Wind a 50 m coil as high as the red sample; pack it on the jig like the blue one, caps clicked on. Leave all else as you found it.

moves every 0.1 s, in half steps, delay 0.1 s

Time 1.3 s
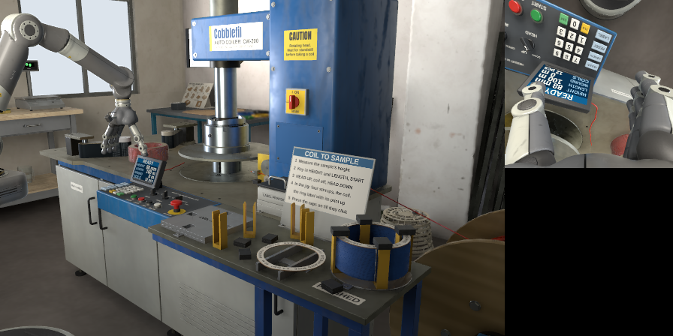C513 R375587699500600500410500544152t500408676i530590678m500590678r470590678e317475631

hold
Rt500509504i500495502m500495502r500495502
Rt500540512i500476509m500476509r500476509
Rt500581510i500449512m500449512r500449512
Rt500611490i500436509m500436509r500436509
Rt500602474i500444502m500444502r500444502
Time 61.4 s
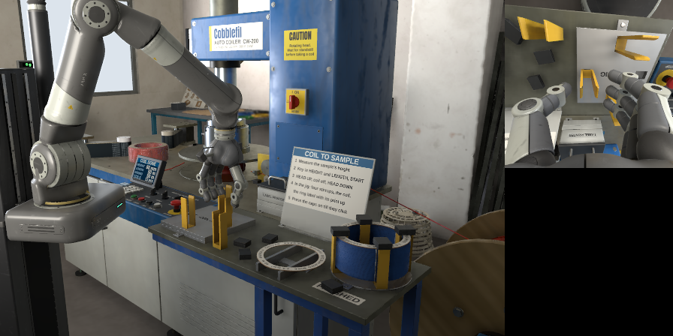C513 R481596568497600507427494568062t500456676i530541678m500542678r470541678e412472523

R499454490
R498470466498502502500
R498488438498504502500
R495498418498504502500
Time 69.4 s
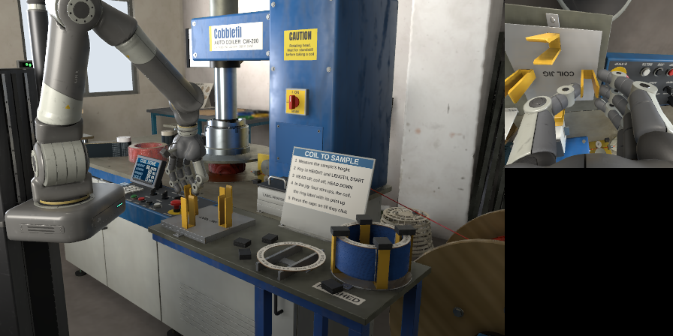C513 R453595591497599516427487567029t500474676i530523678m500526679r470523678e403469519

R504508516488500501500e531506525
R503508510492500501500e522506516
R500506504496500500500e513504509
hold
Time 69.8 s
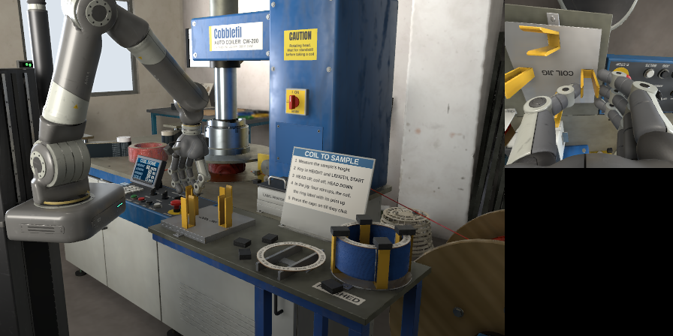C513 R454597594496600508427492568029t500474676i530523678m500526678r470523678e409470524

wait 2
Rt500502500m500497499
Rt500499500m500499500
Rt500498500i500502500m500501500r500502500
Rt500497500i500503500m500502500r500503500
Rt500496500i500505500m500504500r500505500
Rt500493500i500507500m500506500r500507500
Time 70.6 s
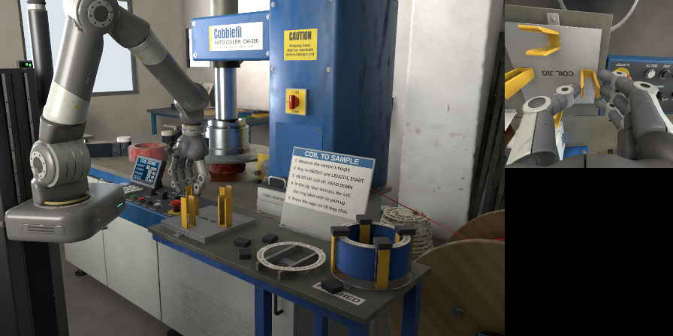C513 R454597595496600507427492568032t500473676i530524678m500528679r470524678e410470525

Rm500503500
hold
hold
Ri500501500r500501500
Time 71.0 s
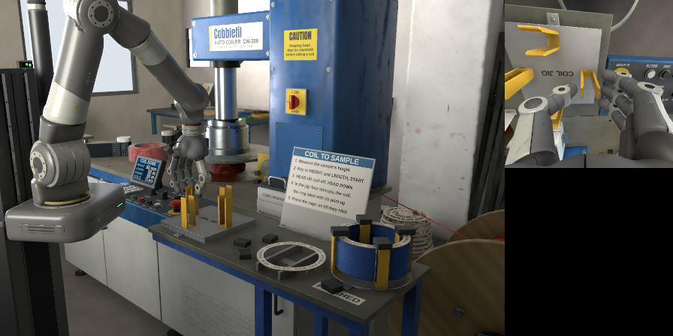C513 R454597595496600507427492568043t500466676i530531678m500533679r470531678e410470525

R500492500
R500476500
R498460502
R494452505500496500500
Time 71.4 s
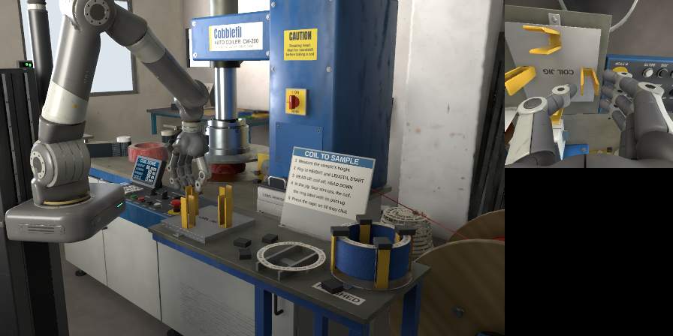C513 R454594595496600507427492568043t500466676i530532678m500533679r470532678e408470525

R484462522500492502500
R469484548500490502500
R457498569500486502500
R450500578500484502500e544512517
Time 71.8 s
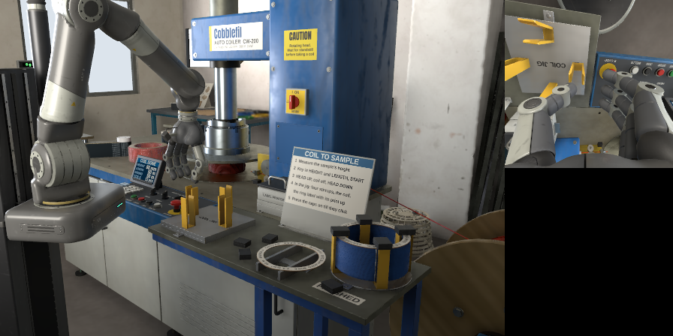C513 R449587602495600507423491563043t500466676i530532678m500533679r470532678e403468527

R448500580500484502500
R448500580500482502500
R444500584500482502500
R444500584502482502500
